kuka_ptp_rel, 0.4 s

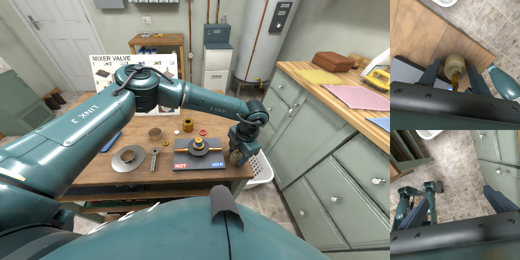R joints 27 103 -7 114 -70 104 -158, 311 -438 256, 0 0 -100, 0 -100 0, 110. L joints 92 -5 -107 78 -84 74 23, 417 -97 30, 0 1 -100, -85 -52 0, 57. Torso joints 339. Base. Head 10 46. Camera 109 14 468, 69 12 -72, 17 -99 0

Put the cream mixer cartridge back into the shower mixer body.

L: PTP_REL {A1 0.07, A2 0.00, A3 0.04, A4 0.01, A5 0.02, A6 0.06, A7 0.01}
L: GRIP(18.1)
